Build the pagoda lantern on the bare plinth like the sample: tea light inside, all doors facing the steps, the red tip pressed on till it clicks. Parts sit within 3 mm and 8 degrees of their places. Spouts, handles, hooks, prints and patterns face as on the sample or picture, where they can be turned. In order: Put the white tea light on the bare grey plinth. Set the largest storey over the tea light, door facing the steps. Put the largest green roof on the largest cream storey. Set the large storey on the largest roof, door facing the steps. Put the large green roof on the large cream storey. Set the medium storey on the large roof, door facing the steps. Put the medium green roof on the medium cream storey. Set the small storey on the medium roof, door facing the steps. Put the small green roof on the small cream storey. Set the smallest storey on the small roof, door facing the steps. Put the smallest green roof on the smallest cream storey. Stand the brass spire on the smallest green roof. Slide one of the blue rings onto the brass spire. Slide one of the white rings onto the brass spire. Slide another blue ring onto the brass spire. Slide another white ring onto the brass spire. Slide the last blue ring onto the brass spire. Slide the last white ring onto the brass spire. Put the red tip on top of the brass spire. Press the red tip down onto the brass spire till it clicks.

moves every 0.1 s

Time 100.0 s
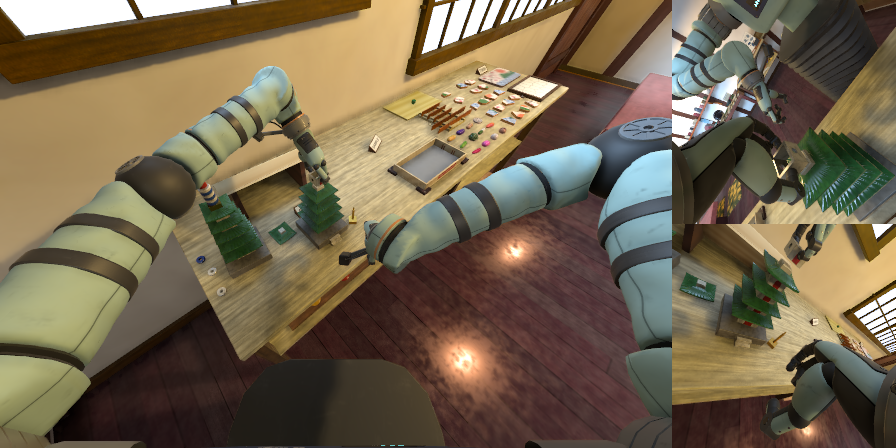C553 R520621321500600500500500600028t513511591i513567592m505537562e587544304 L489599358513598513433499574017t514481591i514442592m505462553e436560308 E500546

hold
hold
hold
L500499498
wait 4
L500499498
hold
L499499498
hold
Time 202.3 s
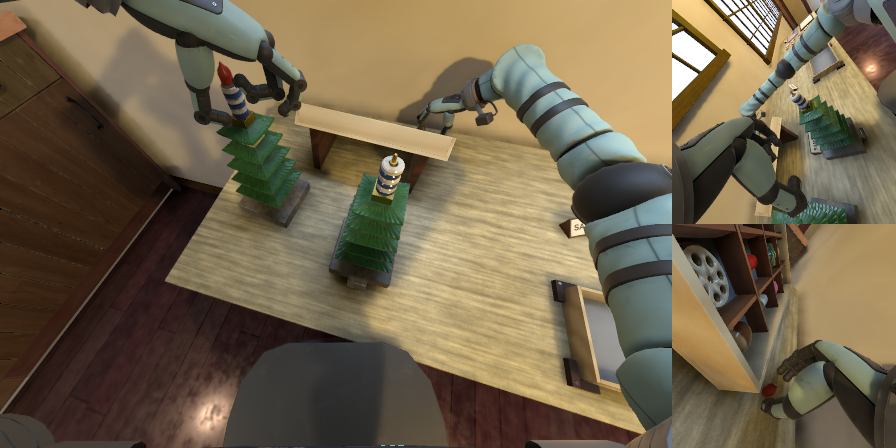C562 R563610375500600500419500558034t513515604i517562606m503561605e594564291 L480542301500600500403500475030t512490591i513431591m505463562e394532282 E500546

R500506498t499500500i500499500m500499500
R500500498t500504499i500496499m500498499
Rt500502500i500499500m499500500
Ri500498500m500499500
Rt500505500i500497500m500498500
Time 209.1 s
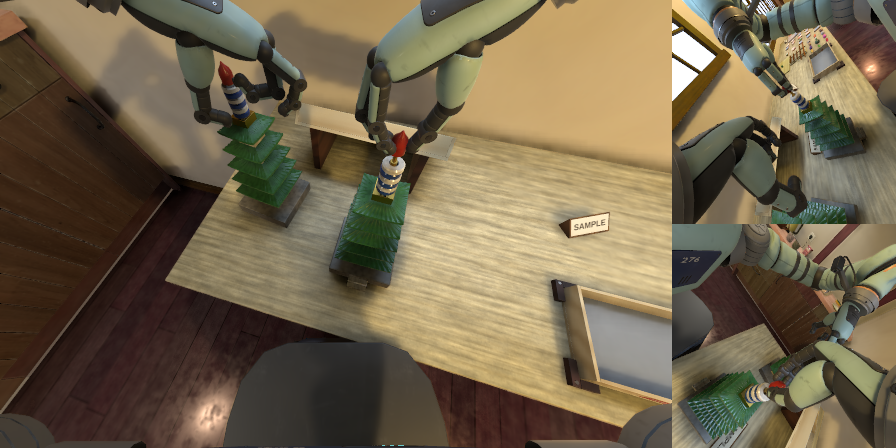C562 R515540291508600503401507510009t514528604i518549605m504551605e603521283 L480542301500600500403500475030t512490591i513431591m505463562e394532282 E500546

R501506498
R501505499
R500504499
R499503498
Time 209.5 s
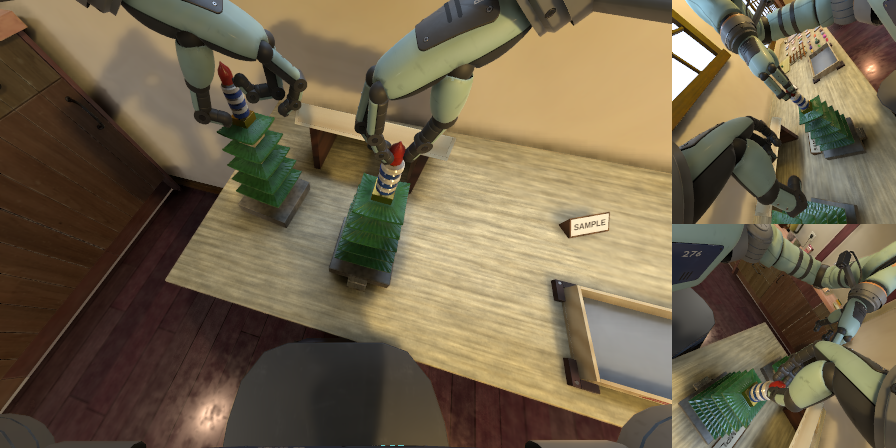C562 R515543291508600503401507510009t514528604i518549605m504551605e603522283 L480542301500600500403500475030t512490591i513431591m505463562e394532282 E500546

hold
hold
hold
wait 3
R500500499t500505499i500498500m500498500
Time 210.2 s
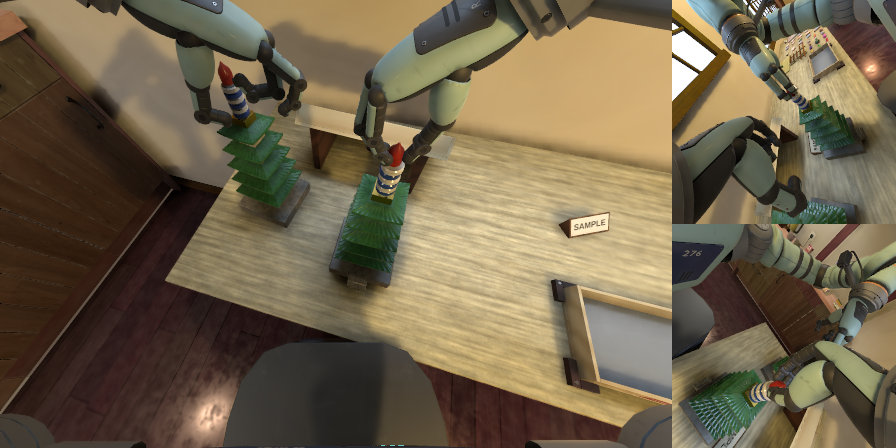C562 R515543291508600503401507510009t514528604i518549605m504551605e603522283 L480542301500600500403500475030t512490591i513431591m505463562e394532282 E500546

Rt499500500i500499500m500499500
Rt500499500i500501500m500501500
R500499499t500498500i500502500m500502500
R500496499t500498500i500503500m500503500
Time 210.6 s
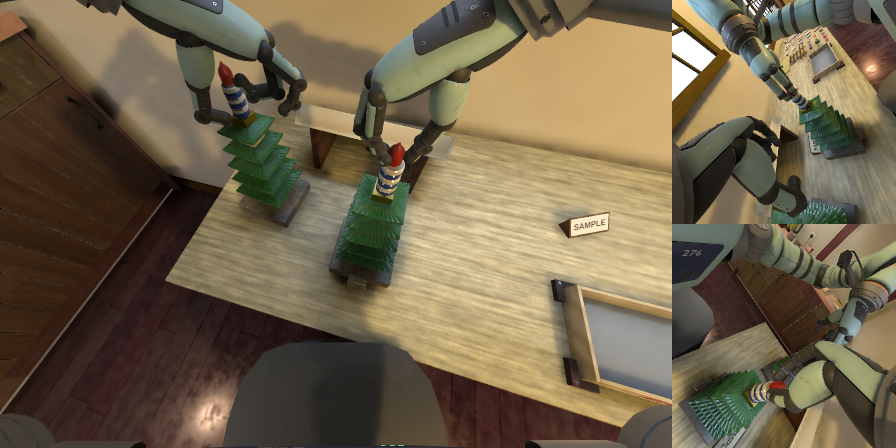C562 R515543291508600503401507510012t514526604i518550605m504552605e603522283 L480542301500600500403500475030t512490591i513431591m505463562e394532282 E500546

R500492499t500498500i500503500m500503500
R501490500499500502500t500498500i500504500
R501489501498500504500i500504500m500502500
R501490501498500505500t499498500
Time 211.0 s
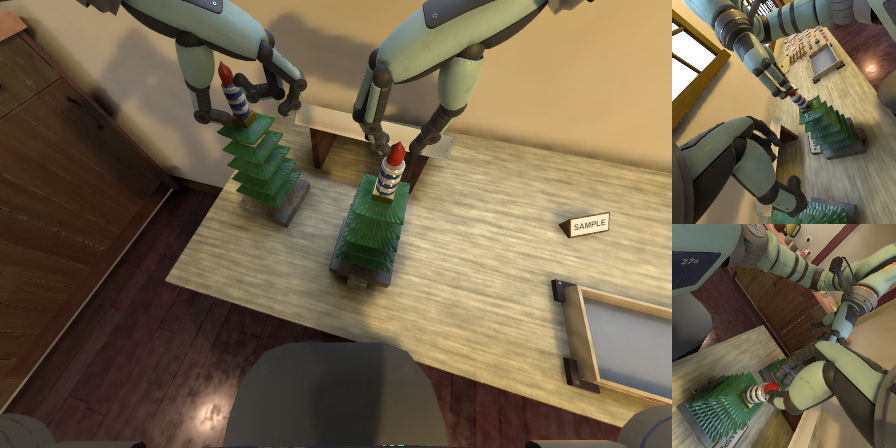C562 R515540291505600502401505510018t514524604i518554605m504555605e604522283 L480542301500600501403500475030t512490591i513431591m505463562e394532282 E500546

R501491501498500505500
R501494500
R500497499i499501500
hold
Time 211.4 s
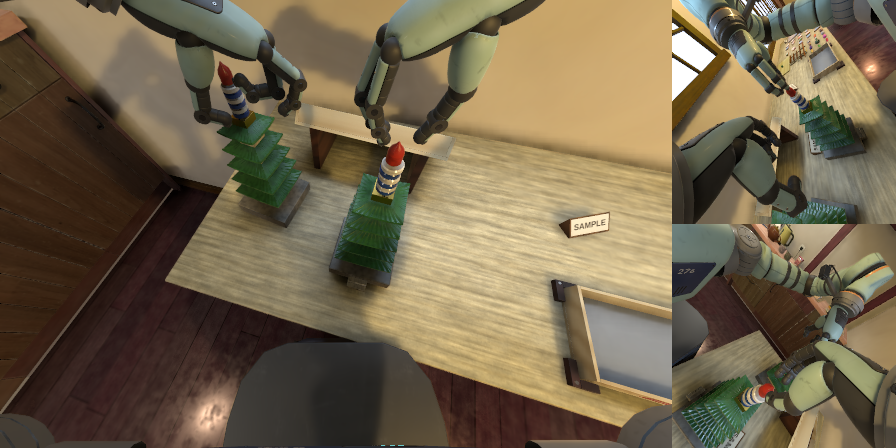C562 R515537292500600500400500510020t513523604i518556605m504556605e604523282 L480542301500600500403500475030t512490591i513431591m505463562e394532282 E500546

hold
Ri500501500
Rt512504500i501509501m500505502
Rt533520493i502529499m499516504
Rt542536481i504550487m499544500
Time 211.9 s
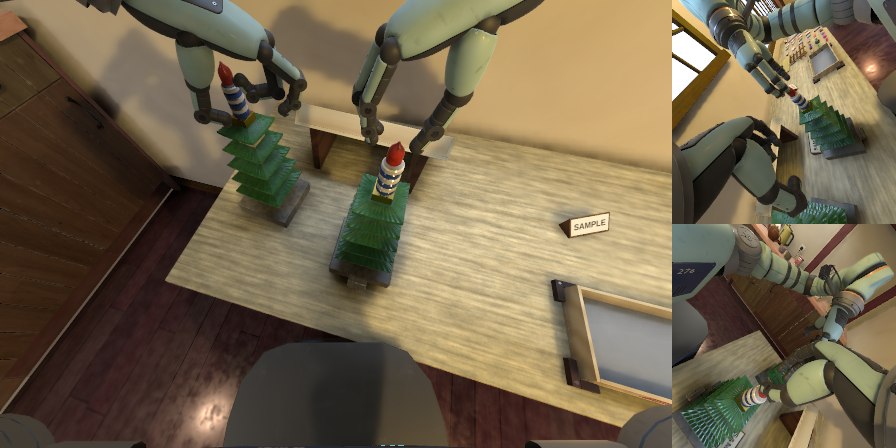C562 R515537292500600500400500510025t534531603i519573606m503565608e604522282 L480542301500600500403500475030t512490591i513431591m505463562e394532282 E500546

Rt532548467i504550479m500564483
Rt504551462i503535480m501555478
Rt492534473i502518486
Rt488518487i501509492m500511490
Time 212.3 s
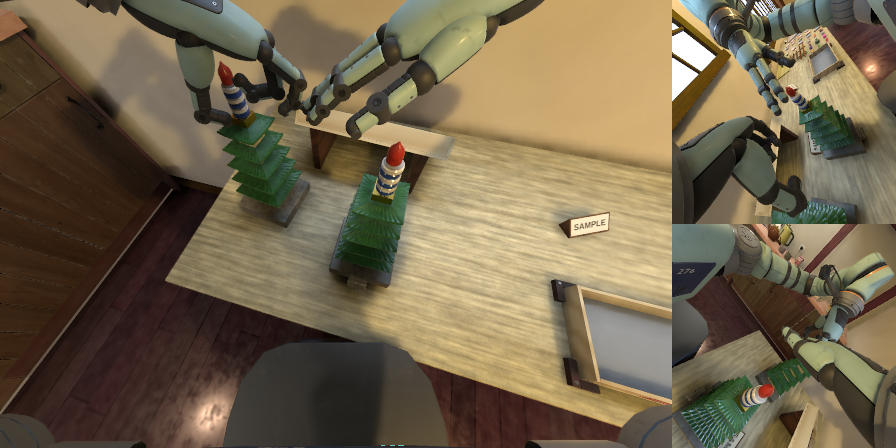C562 R515537292500600500400500510026t555582565i522616586m504625590e604522282 L480542301500600500403500475030t512490591i513431591m505463562e394532282 E500546

Rt492505498
R500499499500500501500
R498501498500499503500t498501500i500501499m500501499
R497503497501497506500i500499500
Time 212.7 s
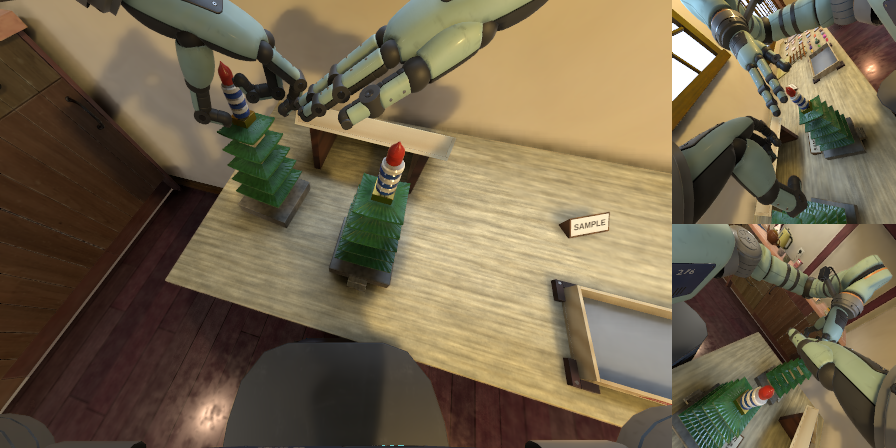C562 R515538292497600500400497508025t547587563i523621581m503628587e605524283 L480542301500600500403500475030t512490591i513431591m505463562e394532282 E500546

R495506496501495509500
R494509496501494512500m500500499
R493512496500493513500i500501499
R492513496500493514500
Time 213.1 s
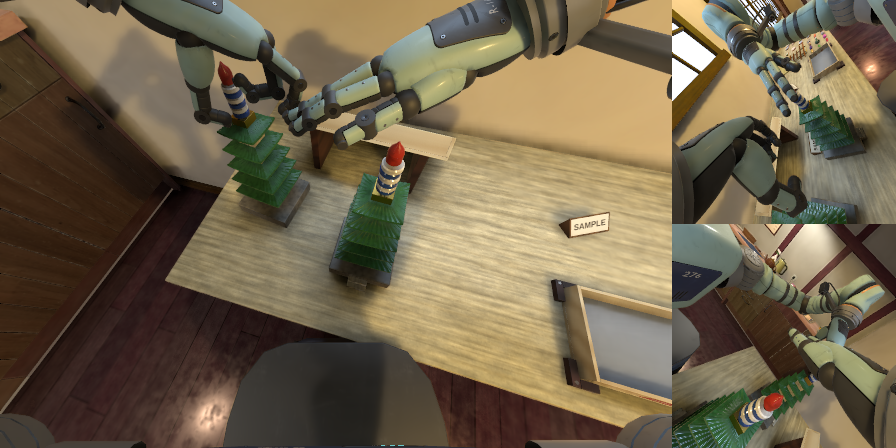C562 R512542291482598500402482500024t547587563i523620581m503627588e608533283 L480542301500600500403500475030t512490591i513431591m505463562e394532282 E500546

R491514495500493515500m500499500
R492516495499492514500m500499500
R493517496499493513500m500503496
R494517497499495512500
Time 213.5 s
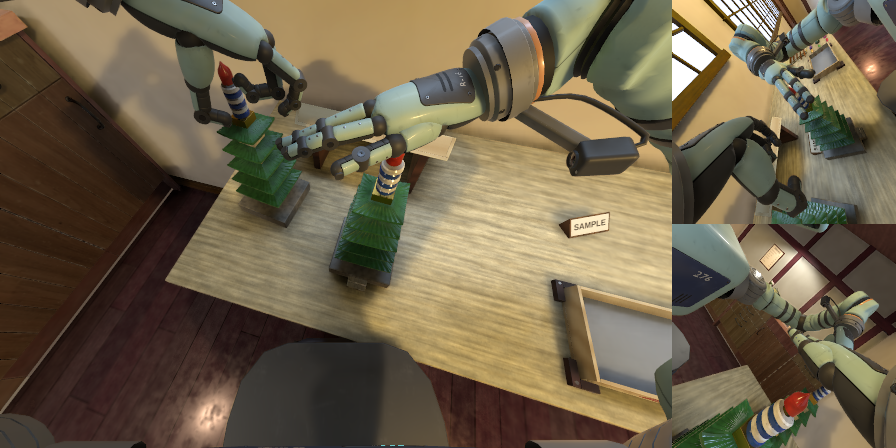C562 R507550289459591496409459489023t547587563i523621581m503625591e609550283 L480542301500600500403500475030t512490591i513431591m505463562e394532282 E500546

R496516497499496508500
R497513497499497505500
R498509498
R500506499m500499500
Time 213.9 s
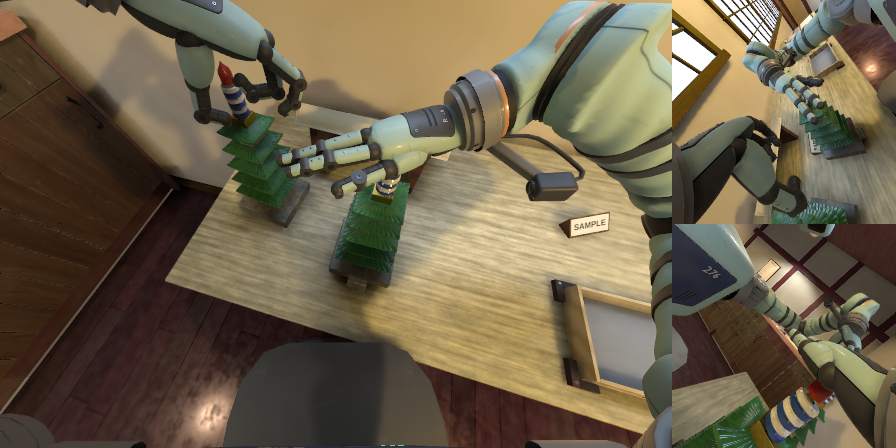C562 R506556288453588493413453487023t547587563i523621581m503626589e609559281 L480542301500600500403500475030t512490591i513431591m505463562e394532282 E500546

R500504499m500503497
R499504499m500503496
R499506500
R500507500m500500499
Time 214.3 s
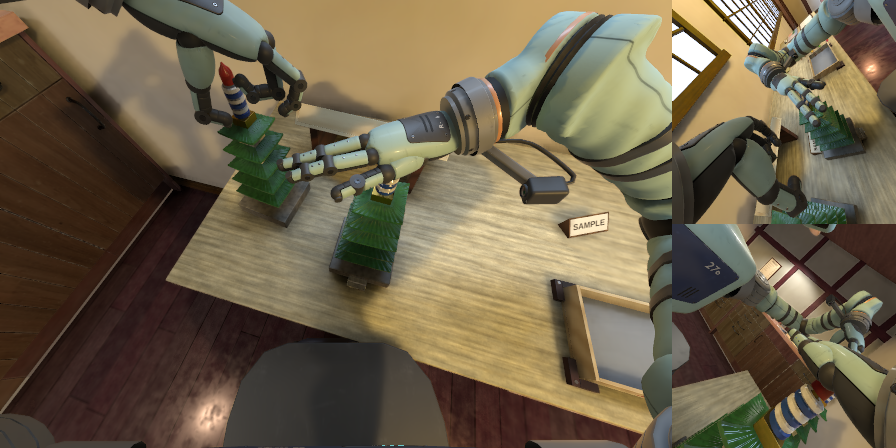C562 R506557289454589493412454487024t547587563i523621581m503626589e610560282 L480542301500600501403500475030t512490591i513431591m505463562e394533283 E500546

R499509501m500499500
R499510501
Rm500504495
hold
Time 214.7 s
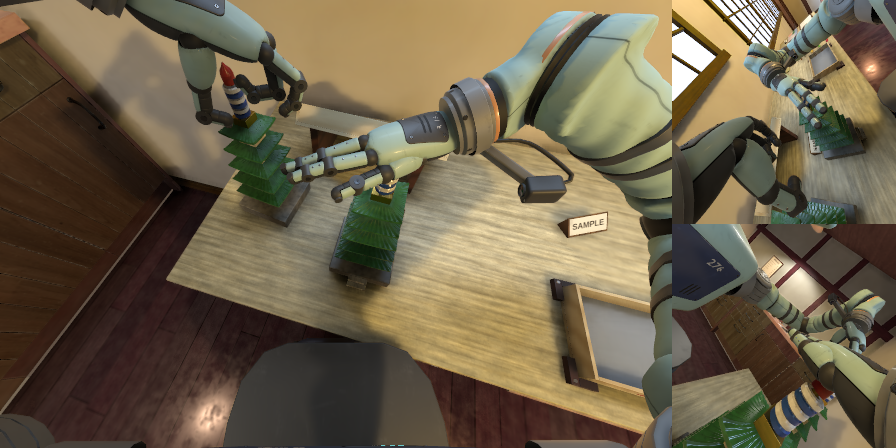C562 R506558289456589494412455487023t547587563i523621581m504625591e610560282 L480543301500600501403500475030t512490591i513431591m505463562e394533283 E500546

hold
R499506500
R499502499
R499499498
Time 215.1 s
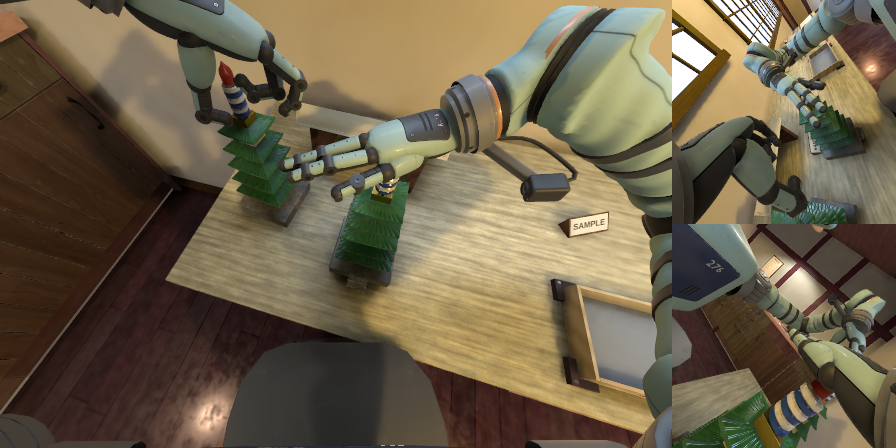C562 R506557289456589494412455487023t547587563i523621581m503626589e609559282 L480543301500600500403500475030t512490591i513431591m505463562e394533283 E500546

R499497498
R500495498
R500492498
R500487498
